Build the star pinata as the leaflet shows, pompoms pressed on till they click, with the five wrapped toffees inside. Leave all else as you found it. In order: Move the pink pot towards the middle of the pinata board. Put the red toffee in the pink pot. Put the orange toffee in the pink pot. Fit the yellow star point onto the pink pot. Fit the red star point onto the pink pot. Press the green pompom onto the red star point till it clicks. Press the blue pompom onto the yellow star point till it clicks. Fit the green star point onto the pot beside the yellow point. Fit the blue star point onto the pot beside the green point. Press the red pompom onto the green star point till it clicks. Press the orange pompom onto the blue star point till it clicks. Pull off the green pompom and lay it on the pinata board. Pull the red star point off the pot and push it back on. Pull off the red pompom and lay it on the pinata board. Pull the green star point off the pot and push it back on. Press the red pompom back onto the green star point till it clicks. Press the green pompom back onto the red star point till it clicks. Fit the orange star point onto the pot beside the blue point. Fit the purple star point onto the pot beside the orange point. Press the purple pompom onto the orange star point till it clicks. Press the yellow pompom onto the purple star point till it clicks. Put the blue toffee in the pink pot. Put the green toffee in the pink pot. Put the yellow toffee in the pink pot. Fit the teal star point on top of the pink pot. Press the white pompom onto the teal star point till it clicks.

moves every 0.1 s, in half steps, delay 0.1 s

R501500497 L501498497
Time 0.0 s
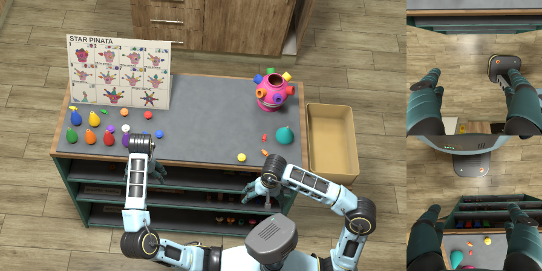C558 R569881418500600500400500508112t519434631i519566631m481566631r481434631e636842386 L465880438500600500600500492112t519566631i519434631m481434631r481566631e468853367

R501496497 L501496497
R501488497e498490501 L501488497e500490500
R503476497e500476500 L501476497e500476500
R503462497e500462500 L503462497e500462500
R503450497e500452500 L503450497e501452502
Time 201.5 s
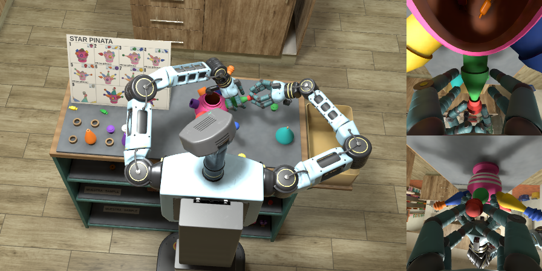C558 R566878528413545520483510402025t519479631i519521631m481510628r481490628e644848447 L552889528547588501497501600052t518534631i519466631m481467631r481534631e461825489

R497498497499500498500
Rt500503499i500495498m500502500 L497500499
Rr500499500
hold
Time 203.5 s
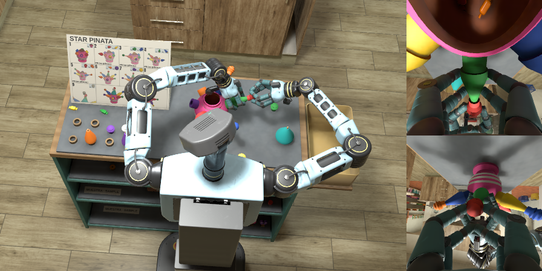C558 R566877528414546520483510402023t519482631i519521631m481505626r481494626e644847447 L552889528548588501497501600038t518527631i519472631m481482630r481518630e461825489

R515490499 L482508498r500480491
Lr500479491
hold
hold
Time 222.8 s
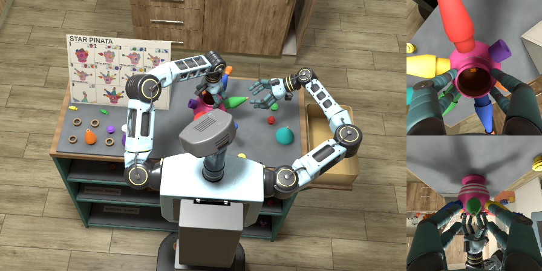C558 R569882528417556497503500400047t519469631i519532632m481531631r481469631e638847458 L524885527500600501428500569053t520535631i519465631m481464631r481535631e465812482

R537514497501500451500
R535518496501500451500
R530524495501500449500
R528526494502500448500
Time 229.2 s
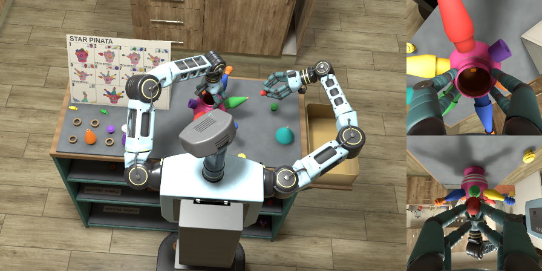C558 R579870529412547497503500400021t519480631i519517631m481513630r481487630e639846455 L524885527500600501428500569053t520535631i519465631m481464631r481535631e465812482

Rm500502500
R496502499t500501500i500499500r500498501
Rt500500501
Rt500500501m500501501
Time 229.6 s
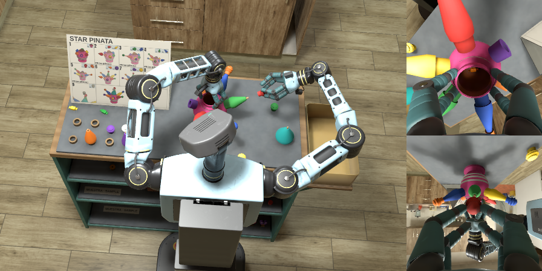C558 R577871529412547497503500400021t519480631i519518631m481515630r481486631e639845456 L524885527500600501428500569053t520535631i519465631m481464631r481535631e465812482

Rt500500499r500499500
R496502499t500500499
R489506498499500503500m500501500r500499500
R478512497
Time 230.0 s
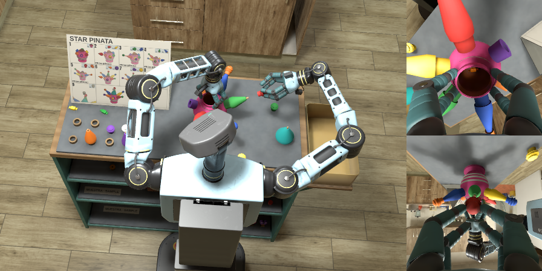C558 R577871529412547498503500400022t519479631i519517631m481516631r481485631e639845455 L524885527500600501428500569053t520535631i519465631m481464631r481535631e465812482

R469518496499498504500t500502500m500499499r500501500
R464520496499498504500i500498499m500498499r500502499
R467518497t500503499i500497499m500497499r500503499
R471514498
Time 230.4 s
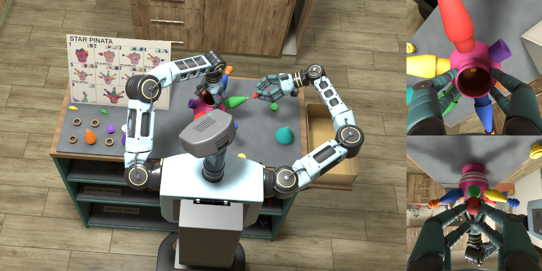C558 R572873529411545496504500400021t519480631i519517631m481515630r481485630e639846456 L524885527500600501428500569053t520535631i519465631m481464631r481535631e465812482

R478510499t500502500m500499500r500501500
R485508499t500501500i500497499m500501500r500499500
R487506500m500501500
R487506498
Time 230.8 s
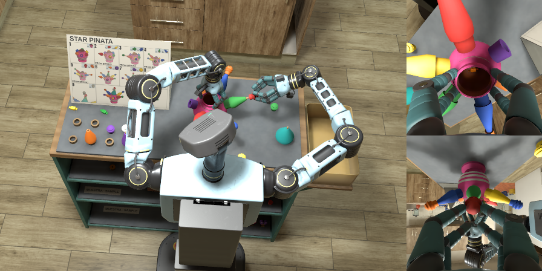C558 R569875529410544496504500400022t519479631i519518631m481514630r481486630e639847457 L524885527500600501428500569053t520535631i519465631m481464631r481535631e465812482

R487504498i500498500r500499501
R489504500i500498499
Ri500497499
Rr500501500
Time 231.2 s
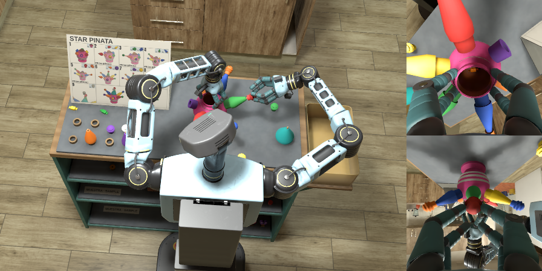C558 R567876528410544496504500400023t519479631i519518631m481515630r481485631e638847457 L524885527500600501428500569053t520535631i519465631m481464631r481535631e465812482

hold
hold
R494502500m500501501r500499500
R491502499i500498500
R489504500
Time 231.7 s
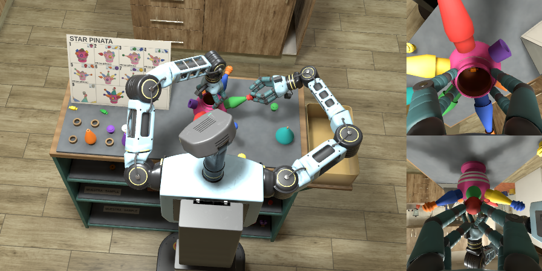C558 R567876528410544496504500400023t519479631i519518631m481515630r481485631e638847457 L524885527500600501428500569053t520535631i519465631m481464631r481535631e465812482

R489504498
R487504498t500501500
R487506498
R487504498i500498499
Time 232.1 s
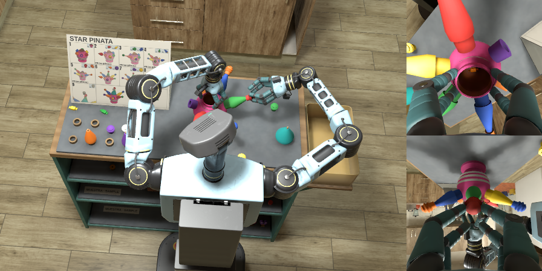C558 R566877528410544497504500400023t519479631i519518632m481516631r481485631e638847458 L524885527500600501428499569053t520535631i519465631m481464631r481536631e465812482

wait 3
R494502500t500502500i500497500r500501500
R496502499m500499500
hold
R496502499
hold
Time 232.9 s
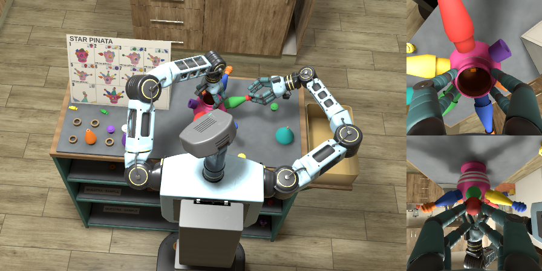C558 R566877528411545497504500400023t519479631i519518631m481515631r481485631e638847458 L524885527500600501428500569053t520535631i519465631m481464631r481535631e465812482

Rm500501500r500499500
hold
Rt500501500i500498500
hold
Ri500499500 L497512499t500494499i500510499m500510499r500489499
R496500499t500501500i500500499 L497510499t500499500i500499500m500499500r500499500
Rt500498500i500502500m500502500r500498500 L497508499t500502500i500498500m500498500r500502500
Rt500495500i500504500m500504500r500496500 Lt500504500i500496500m500496500r500504500
Rt500489500i500511500m500513500r500487500 Lt500511500i500490500m500490500r500510500
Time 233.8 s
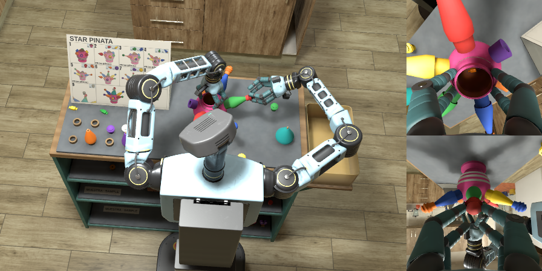C558 R566877529411545496504500400025t519478631i519520631m481517631r481484631e638847458 L524886528500600500428500569058t520537631i519463631m481462631r481537631e465812482

Rt500488499i500513499m500513500r500487500 Lt499515500i500485500m500486500r500514500
R503496497t500495499i500511499 Lt499510500i500488500m500490500r500510500
R514492497i500504500 Li500494500m500495500
R530486500t500502500 L499494496i500499500
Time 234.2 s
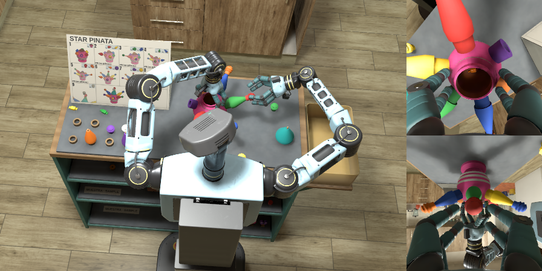C558 R566877529410544496504500400047t519468631i519532631m481529631r481472631e638847457 L524886527500600500428500569084t519550631i519450631m481451631r481549631e465812482

R546480503500500494500i500498500 L499484496
R553484506501500485500 L497470497500504500500
R551494511502500471500i500499500 L497458497500510500500
R544508516503500461500 L497458499499520498500
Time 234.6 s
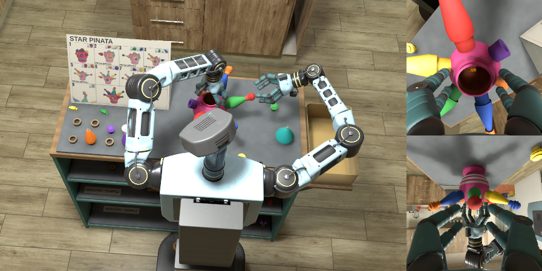C558 R573874529413548497504500400045t519470631i519531631m481530631r481470631e639846456 L524883527500600500428500570084t519550631i519450631m481450631r481549631e465811481

R537518521502500452500 L497468499499532498500
R532526523501500451500 L497482499500542500500
R529532526502500448500 L497490497500548500500
R524536525502500448500e470466528 L497492499500548500500
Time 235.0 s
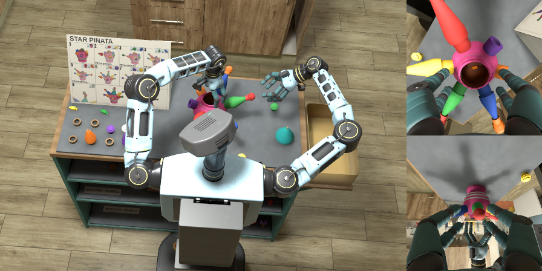C558 R580878533427569497504500400045t519470631i519530631m481530631r481470631e637842459 L524878527500600500442500582084t519550631i519450631m481450631r481549631e464811481

R522538524502502448500 L497490497500548500500
R519538523502502448500 L497492497500548500500
R517540524502500448500 L497490497502548499500
R516542522503500450500 L499492498500548500500
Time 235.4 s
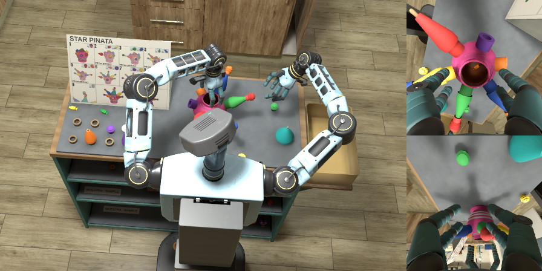C558 R585885537450587498503499400045t519470631i519530631m481530631r481470631e632837463 L524877527500600500467500594084t519550631i519450631m481450631r481549631e462812482

R516544522503500450500 L497490499500548500500
R514546521503500450500 L499492498500550500500
R513546519502500448500 L499492496500550500500
R509550514502500452500 L499492496500548500500
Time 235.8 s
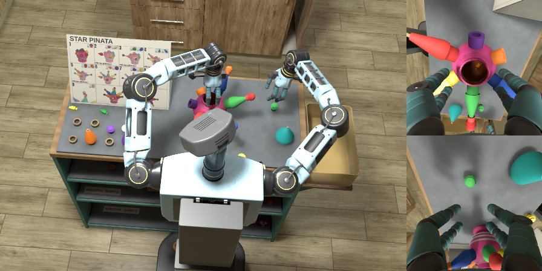C558 R589893541476597499503499400045t519470631i519530631m481530631r481470631e626834468 L524876527500600500495500600084t519550631i519450631m481450631r481549631e462813483

R506552511502500459500 L497490497500548500500
R502552506502500471500 L497490497499548498500
R501544502502500482500 L497490497500548500500e499504503
R499532498 L499492498502548499500e501504502
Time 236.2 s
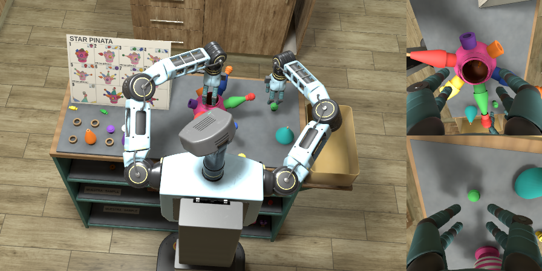C558 R590901544497600499503499400045t519470631i519530631m481530631r481470631e620834473 L524874527500600500519500598084t519550631i519450631m481450631r481549631e461815484

L499490498502548499500e501504502
L499490496500548500500
R499500498 L497490497500548500500
L497492497500548500500
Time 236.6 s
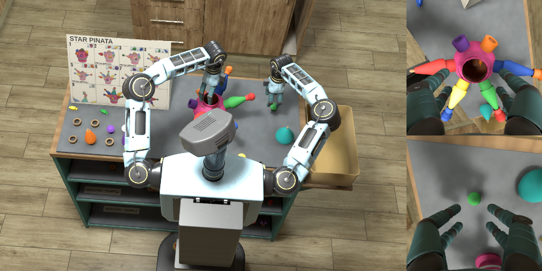C558 R590905544500600500503500400045t519470631i519530631m481530631r481470631e619835474 L524873527500600500549500587084t519550631i519450631m481450631r481549631e460815484

L499492498500548500500
L499492498500548500500
L499492496500548500500
L499494496500546500500
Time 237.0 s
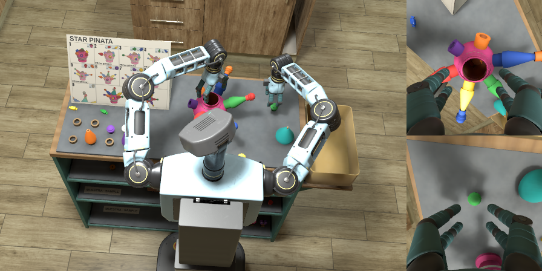C558 R590905544500600500503500400045t519470631i519530631m481530631r481470631e619835474 L524872527500600500571500571084t519550631i519450631m481450631r481549631e460816485

L499498496502540499500
L499506496500530500500
L499516496
L497520499
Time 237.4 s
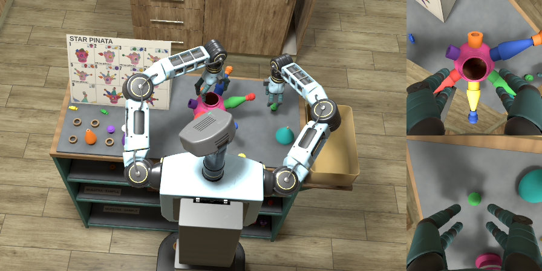C558 R590905544500600500503500400045t519470631i519530631m481530631r481470631e619835474 L524872527500600500584500553084t519550631i519450631m481450631r481549631e460817485

L497514499
hold
hold
hold
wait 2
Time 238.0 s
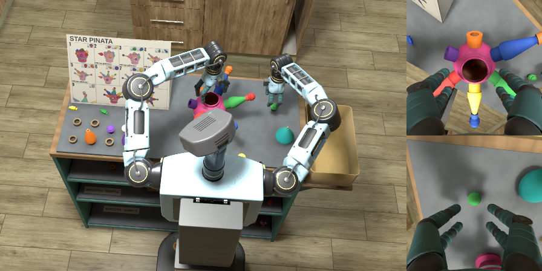C558 R590905544500600500503500400045t519470631i519530631m481530631r481470631e619835474 L524874527500600499585500552084t519550631i519450631m481450631r481549631e459818486

R498498494
hold
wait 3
R499506498t500502500i500496500m500496500r500503500 L497508499
R499516498 L498518501
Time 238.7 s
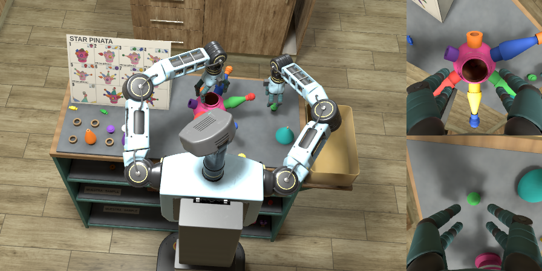C558 R590905543500600500503500400045t519470631i519530631m481530631r481470631e620835474 L524874527500600499585500552084t519550631i519450631m481450631r481549631e459818486

R499532498500502500500 L498532501502500499500
R497544499i500501500m500501500r500499500 L498542501
R497548499 L497544499
R499542498 L497540499
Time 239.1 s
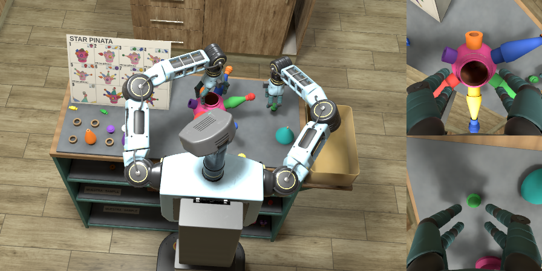C558 R590909543500600500502500400040t519471631i519527631m481527631r481473631e619837475 L524878528500600500585500552084t519550631i519450631m481450631r481549631e459820487

R499530498 L497530497
R499518496 L499520496
R499508496
hold
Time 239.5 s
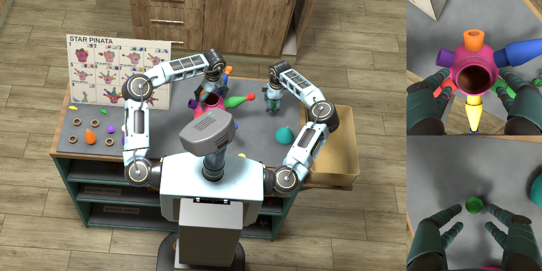C558 R591915544500600499502499400041t519471631i519529631m481529631r481471631e619839475 L524884528500600500585500552084t519550631i519450631m481450631r481549631e459822488

R499500498 L497500499
hold
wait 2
R497500497t500510500i500490500m500490500r500510500 L499500496t500487500i500512500m500512500r500487500
Rt500503500i500494499m500494499r500506499 Le504496499
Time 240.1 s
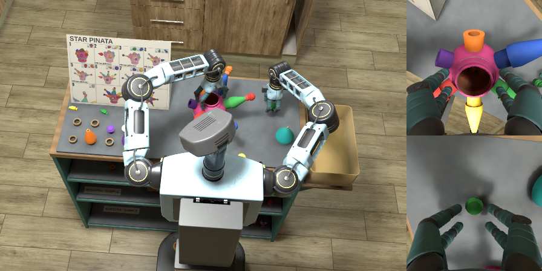C558 R591916544500600500502500400041t519472631i519529631m481529631r481471631e619839475 L524885528500600500585500552084t519550631i519450631m481450631r481549631e458822488

Rt500503500i500496500m500496500r500504500 Lt500488500i500512500m500512500r500488500
R499500498t500504500i500495500m500495500r500505500 L499500498i500511500m500511500
Lt500495500i500505500m500505500r500495500
Lt499500500i500501500m500499500r500495500
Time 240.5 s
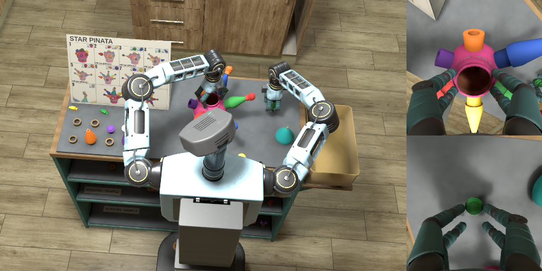C558 R590916544500600500502500400027t519478631i519522631m481521631r481478631e619839476 L524885528500600500585500552057t519537631i519463631m481463631r481537631e459821488

Rt500503499i500494498m500494498r500506498 Lt500495499i500507499m500507499r500493499
R499496498t500507497i500488496m500489496r500511496 Lt500490499i500515498m500516498r500485498
R499488496t500509497i500486495m500487495r500513495 L497494497t500486498i500522496m500524496r500479496
R499474496501500502500t500507498i500488496m500491497r500509497 L497488497
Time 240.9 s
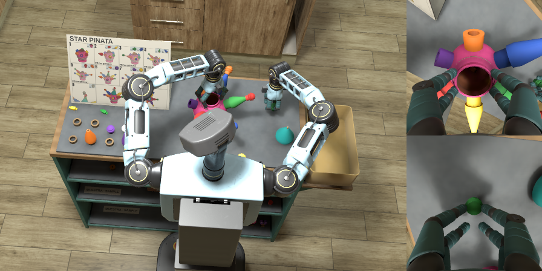C558 R591916544500600500502500400021t519481630i519519630m481513629r481487629e619840476 L524885528500600500585500552055t519535631i519464631m481463631r481535631e459821488

R498452494501500508500t500507498i500488496r500504499e509482488 L497488497499488498500m500522496
R497434492501500519500t500506499i500490497m500500501r500499501e517478481 L499488496499474498500m500521496
R499424485500500530500t500504499i500492498m500503502r500497502 L499492496500452500500
R498426482500500540500t500503500i500495499m500505502r500495502 L499492496500432500500
